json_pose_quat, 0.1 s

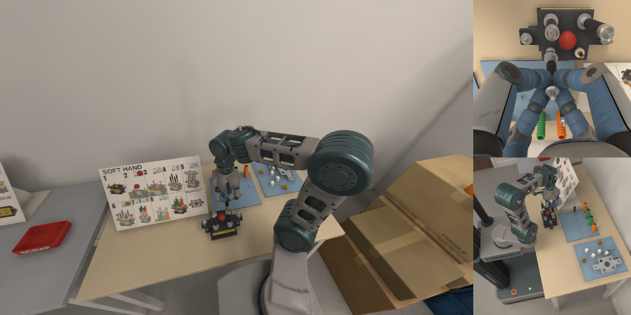R 398 125 205, 1 2 -100, 67 74 2, 9, tips 0 -14 157, 14 0 157, 0 14 157, -14 0 157. Base. Camera 23 149 747, 74 -13 -67, -17 -99 0
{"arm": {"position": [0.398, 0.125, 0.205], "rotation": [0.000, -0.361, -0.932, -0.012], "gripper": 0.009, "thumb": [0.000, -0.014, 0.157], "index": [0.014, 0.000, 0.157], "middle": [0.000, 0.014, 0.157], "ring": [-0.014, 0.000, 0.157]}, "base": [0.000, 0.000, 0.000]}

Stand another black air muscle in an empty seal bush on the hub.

{"arm": {"position": [0.399, 0.125, 0.198], "gripper": 0.000, "thumb": [0.000, 0.005, 0.145], "index": [-0.014, 0.000, 0.138], "middle": [0.000, -0.014, 0.137], "ring": [0.014, 0.000, 0.138]}}
